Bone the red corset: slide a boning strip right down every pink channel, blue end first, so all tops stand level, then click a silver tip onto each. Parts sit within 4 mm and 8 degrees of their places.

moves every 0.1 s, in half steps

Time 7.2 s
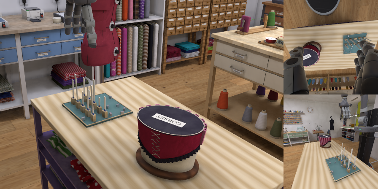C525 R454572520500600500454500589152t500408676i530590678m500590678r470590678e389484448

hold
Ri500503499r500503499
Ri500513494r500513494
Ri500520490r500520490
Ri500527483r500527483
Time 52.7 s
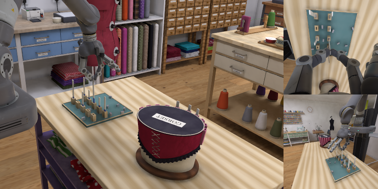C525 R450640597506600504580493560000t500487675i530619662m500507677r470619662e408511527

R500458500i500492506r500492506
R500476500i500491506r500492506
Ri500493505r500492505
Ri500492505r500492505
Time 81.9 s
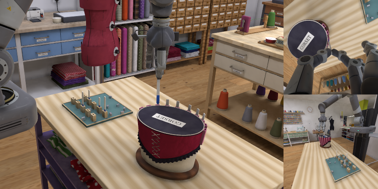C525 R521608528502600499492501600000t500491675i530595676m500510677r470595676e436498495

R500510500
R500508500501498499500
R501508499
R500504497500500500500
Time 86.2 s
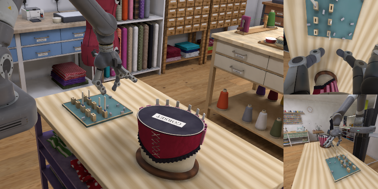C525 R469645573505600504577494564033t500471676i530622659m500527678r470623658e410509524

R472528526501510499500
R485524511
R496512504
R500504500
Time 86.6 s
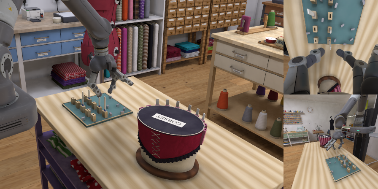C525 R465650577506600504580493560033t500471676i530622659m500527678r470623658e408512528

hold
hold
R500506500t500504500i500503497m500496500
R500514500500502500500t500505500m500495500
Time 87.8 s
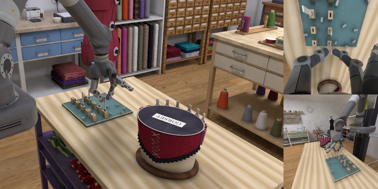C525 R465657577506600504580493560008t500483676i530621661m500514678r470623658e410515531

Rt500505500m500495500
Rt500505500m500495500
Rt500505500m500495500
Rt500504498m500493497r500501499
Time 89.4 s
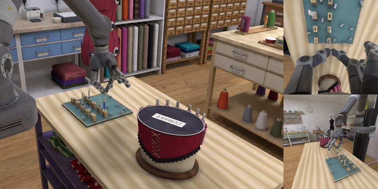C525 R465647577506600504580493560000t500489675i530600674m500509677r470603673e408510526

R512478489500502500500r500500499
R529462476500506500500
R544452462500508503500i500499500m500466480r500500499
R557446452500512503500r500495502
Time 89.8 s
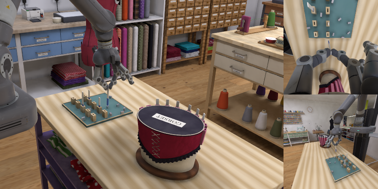C525 R471640572506600504582493557000t500489675i530598675m500509677r470602673e409506522

R563444447499514501500i500498500r500493503
R564444446499514501500i500497501r500494503e515482472
R566444444499514501500e515484475
R567446443499514501500
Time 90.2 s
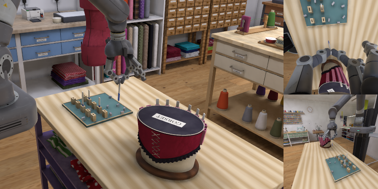C525 R485627560505600503588494547000t500489675i530595676m500509677r470595676e413501514

R567446443499514501500
R567446443497512503500
R566446444499512501500
R569452442499514501500
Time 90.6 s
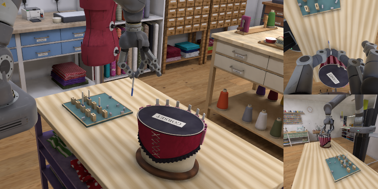C525 R500615547504600502592496538000t500489675i530595676m500509677r470595676e418499508

R570456440499514501500
R574460439500514503500
R574466436500514503500
R574472436499512501500e540514499
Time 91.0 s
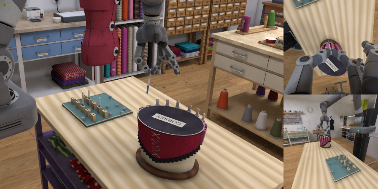C525 R515606533502600502596497528000t500489675i530595676m500509677r470595676e427499505

R576478435499512501500e544518500
R577484436500514500500e551522496
R579490432500514500500e555524495
R579494432500512500500
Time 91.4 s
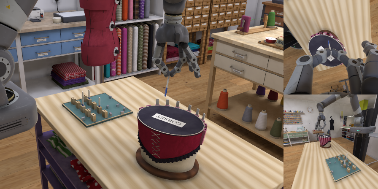C525 R532602518501600501598498518000t500489675i530595676m500509677r470595676e438504504

R577498433501512501500
R577502433501514501500
R579504432500514500500
R577508433500516500500
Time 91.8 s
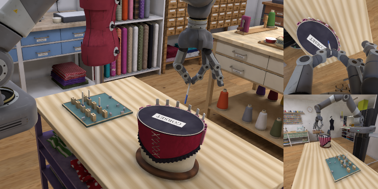C525 R549602503500600501600500508000t500489675i530595676m500509677r470595676e453512501

R574514436500518500500
R566526441500514500500
R551538452500510500500
R529536473500508500500
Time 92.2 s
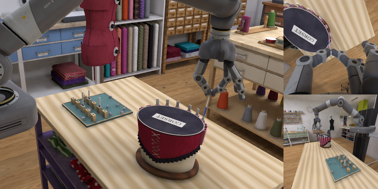C525 R563608490499600501600501498000t500489675i530595676m500509677r470595676e467523495

R509528492
R500514500
hold
R500500500
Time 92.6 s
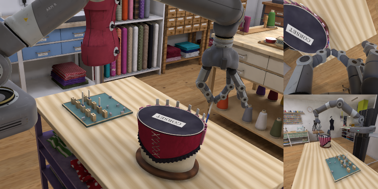C525 R565612489499600501600501496000t500489675i530595676m500509677r470595676e469525495

hold
hold
hold
R499502501
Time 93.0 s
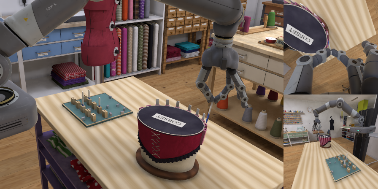C525 R565612489499600501600501496000t500489675i530595676m500509677r470595676e469525495

R499504501500500497500e494500511
R497508503499500496500
R497508503
R499508501
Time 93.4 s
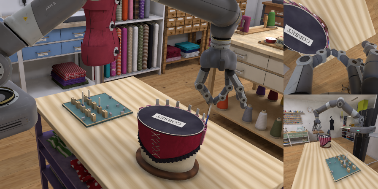C525 R564614490501600501600499496000t500489675i530595676m500509677r470595676e467525497

R499510501
R499510501
R499508501
R499506499
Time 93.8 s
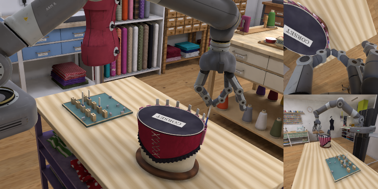C525 R564616490501600501600499496000t500489675i530595676m500509677r470595676e467525497

hold
hold
hold
R499510501
R496526501
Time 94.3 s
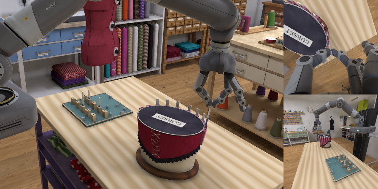C525 R564617490501600501600499496000t500489675i530595676m500509677r470595676e467525497

R494548503
R493562501
R493558501
R494546500
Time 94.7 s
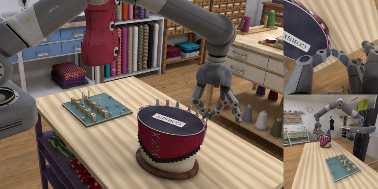C525 R562629490500600501600500496000t500489675i530595676m500509677r470595676e469528499

R496530501
R497518500
R499508501
hold
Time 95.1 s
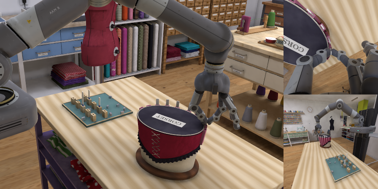C525 R562633490501600501600499496000t500489675i530595676m500509677r470595676e469529500

hold
R500500500t500510495m500482491
Rt500499500m500499500
R500498500t500499500m500501500
R500496500t500498500m500502500
R501486499t500497500m500503500
R501472501t500492500i500508496m500508500r500509496
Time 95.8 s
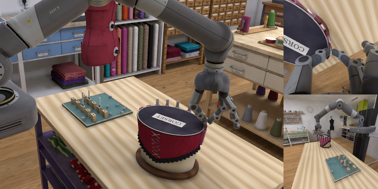C525 R562632490501600501600499496002t500486675i530595676m500512678r470595676e469529499

R485458514499498499500t500484500i500519490m500516500r500517491
R465454530499494499500t500487501i500520488r500520488
R440466547500490500500i500516489m500509500r500518487
R422484560500486500500t500496500i500511492r500512491e434452532
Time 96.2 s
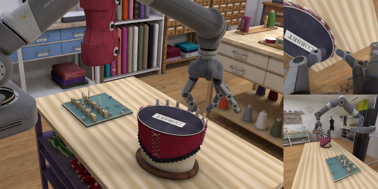C525 R555623496502600501600498500030t500473676i530615665m500526678r470615665e461521502

R416498565500486500500t500498500i500509493r500508493
R413502568500486500500r500505496
R414506566500488500500i500502498
R416508565499488501500
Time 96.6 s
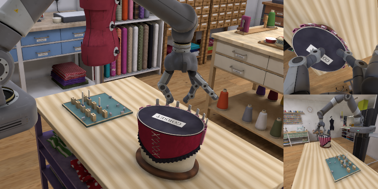C525 R536623511503600501599497510033t500471676i530623658m500527678r470625657e445511508

R416512565499488501500i500501498
R416514565500486500500i500503497
R414516564500486500500i500505496e441482516
R414516564500486500500i500503497
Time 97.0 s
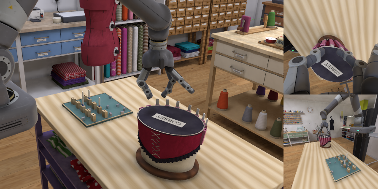C525 R518626526504600501598496521033t500471676i530622659m500527678r470625657e432505511

R417518566500488500500i500503497
R417520566500488500500i500501499
R417520564500486500500
R414520564500486500500
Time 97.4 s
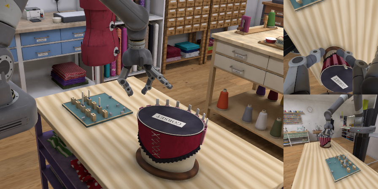C525 R499631540504600502595495530033t500471676i530625657m500527678r470625657e421503513

R414520564500488500500
R416520565500488500500e451502518
R417520564501488499500
R416520565500488500500
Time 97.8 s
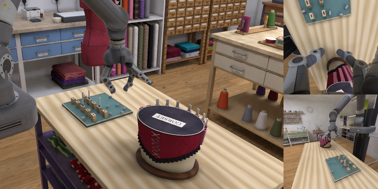C525 R483635553505600502592495538033t500471676i530625657m500527678r470625657e411503517

R417520564500488500500
R417520564501486499500
R416520565501486499500
R416520565500488500500
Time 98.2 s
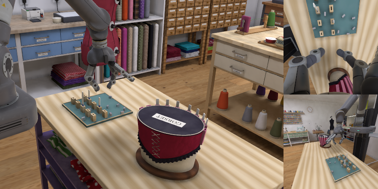C525 R462640569506600503587494548033t500471676i530625657m500527678r470625657e402505521

R417522564500486500500
R419524562501484499500e458518523
R423526558503486500500e460522524
R432530550503490500500e469524523
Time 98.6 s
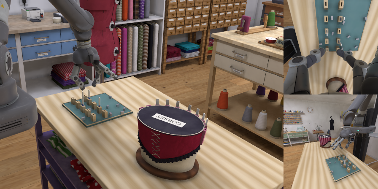C525 R444645583506600503582493557033t500471676i530625657m500527678r470625657e393509526

R456528532501494499500
R481522515500496500500
R496512504
R500504500
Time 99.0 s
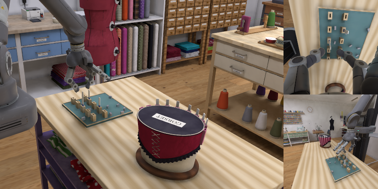C525 R438650588506600503580493560033t500471676i530625657m500527678r470625657e390513529

hold
hold
R500506500t500504500m500496500
R500516500t500505500m500495500
